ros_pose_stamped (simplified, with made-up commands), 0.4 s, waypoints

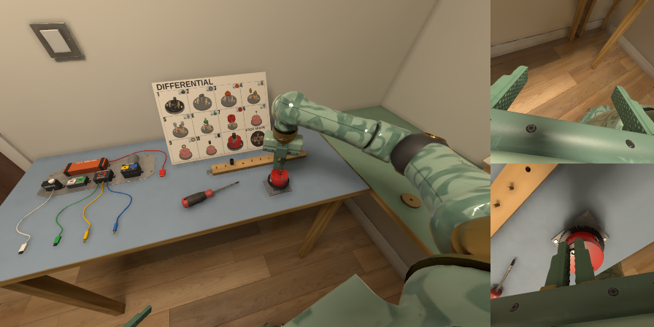R 497 -330 880, 1 1 -100, -63 -78 -1, 8. L 290 134 698, 45 -73 -52, -82 -57 9, 110. Base. Camera 159 -36 1324, 63 -32 -71, -45 -89 0
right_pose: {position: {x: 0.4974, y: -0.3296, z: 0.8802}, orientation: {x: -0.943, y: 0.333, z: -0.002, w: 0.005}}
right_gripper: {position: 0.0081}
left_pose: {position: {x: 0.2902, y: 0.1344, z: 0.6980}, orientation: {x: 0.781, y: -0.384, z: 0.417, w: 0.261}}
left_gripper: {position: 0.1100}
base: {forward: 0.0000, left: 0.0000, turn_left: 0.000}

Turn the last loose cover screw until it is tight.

right_pose: {position: {x: 0.4978, y: -0.3291, z: 0.8806}, orientation: {x: -0.959, y: 0.283, z: -0.002, w: 0.005}}
right_gripper: {position: 0.0121}
left_pose: {position: {x: 0.2902, y: 0.1343, z: 0.6980}, orientation: {x: 0.781, y: -0.384, z: 0.417, w: 0.261}}
base: {forward: 0.0003, left: 0.0001, turn_left: 0.000}
